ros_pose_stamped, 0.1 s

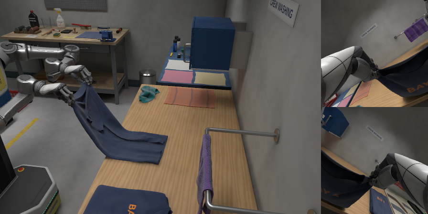R 658 -115 1132, 64 -1 -77, 77 -1 64, 0, tips 16 38 135, 25 52 135, 9 56 137, -11 52 132. L 660 101 1134, 64 -1 -77, -77 1 -64, 0, tips 16 -39 135, 25 -52 135, 9 -54 136, -11 -51 131. Base. Camera 1242 -1137 1749, -11 85 -51, 99 13 1
right_pose: {position: {x: 0.6577, y: -0.1148, z: 1.1322}, orientation: {x: 0.669, y: 0.662, z: 0.236, w: 0.243}}
right_gripper: {position: 0.0000}
right_thumb: {thumb_x: 0.0163, thumb_y: 0.0378, thumb_z: 0.1354}
right_index: {index_x: 0.0251, index_y: 0.0517, index_z: 0.1349}
right_middle: {middle_x: 0.0093, middle_y: 0.0555, middle_z: 0.1371}
right_ring: {ring_x: -0.0110, ring_y: 0.0517, ring_z: 0.1316}
left_pose: {position: {x: 0.6604, y: 0.1007, z: 1.1336}, orientation: {x: -0.660, y: 0.671, z: -0.242, w: 0.237}}
left_gripper: {position: 0.0000}
left_thumb: {thumb_x: 0.0165, thumb_y: -0.0386, thumb_z: 0.1353}
left_index: {index_x: 0.0246, index_y: -0.0523, index_z: 0.1351}
left_middle: {middle_x: 0.0093, middle_y: -0.0544, middle_z: 0.1364}
left_ring: {ring_x: -0.0112, ring_y: -0.0514, ring_z: 0.1314}
base: {forward: 0.0000, left: 0.0000, turn_left: 0.000}

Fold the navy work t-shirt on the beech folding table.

right_pose: {position: {x: 0.6771, y: -0.1107, z: 1.1348}, orientation: {x: 0.677, y: 0.663, z: 0.223, w: 0.229}}
right_gripper: {position: 0.0003}
right_thumb: {thumb_x: 0.0211, thumb_y: 0.0764, thumb_z: 0.1172}
right_index: {index_x: 0.0190, index_y: 0.0332, index_z: 0.1251}
right_middle: {middle_x: 0.0052, middle_y: 0.0406, middle_z: 0.1291}
right_ring: {ring_x: -0.0110, ring_y: 0.0522, ring_z: 0.1316}
left_pose: {position: {x: 0.6821, y: 0.1047, z: 1.1362}, orientation: {x: -0.661, y: 0.679, z: -0.229, w: 0.224}}
left_thumb: {thumb_x: 0.0212, thumb_y: -0.0768, thumb_z: 0.1172}
left_index: {index_x: 0.0194, index_y: -0.0331, index_z: 0.1250}
left_middle: {middle_x: 0.0056, middle_y: -0.0417, middle_z: 0.1295}
left_ring: {ring_x: -0.0112, ring_y: -0.0516, ring_z: 0.1314}
base: {forward: 0.0002, left: 0.0001, turn_left: 0.000}
